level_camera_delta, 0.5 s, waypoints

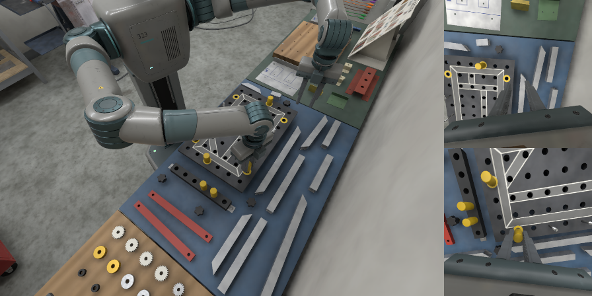R 79 670 344, 0 100 0, 80 0 60, 23. L 303 587 572, 0 100 0, 92 0 -39, 38. Base. Camera 755, -2 85 53, 100 2 0

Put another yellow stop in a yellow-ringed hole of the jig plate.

R500515500500500500489 L500500500500500500500 B500500500
